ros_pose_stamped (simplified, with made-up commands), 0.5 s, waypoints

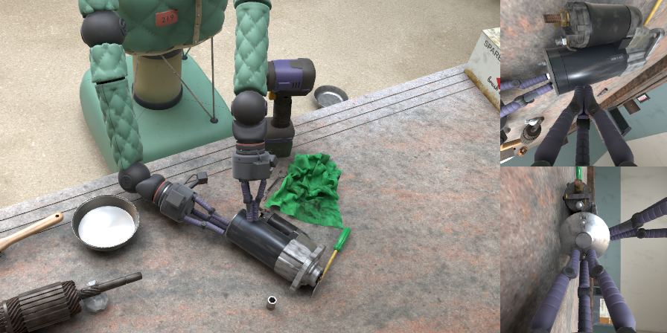R 779 -169 491, 83 55 -9, -21 46 86, 15. L 815 -118 546, 57 -19 -80, 51 84 16, 2. Camera 1490 -629 1648, -54 39 -74, 48 87 11
right_pose: {position: {x: 0.7791, y: -0.1692, z: 0.4906}, orientation: {x: 0.168, y: 0.718, z: 0.492, w: 0.462}}
right_gripper: {position: 0.0148}
left_pose: {position: {x: 0.8147, y: -0.1178, z: 0.5463}, orientation: {x: 0.279, y: 0.907, z: -0.007, w: 0.317}}
left_gripper: {position: 0.0019}

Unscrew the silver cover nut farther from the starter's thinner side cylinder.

right_pose: {position: {x: 0.7793, y: -0.1701, z: 0.4908}, orientation: {x: 0.567, y: 0.471, z: 0.672, w: 0.069}}
left_pose: {position: {x: 0.8130, y: -0.1179, z: 0.5383}, orientation: {x: 0.272, y: 0.909, z: -0.008, w: 0.316}}
left_gripper: {position: 0.0000}
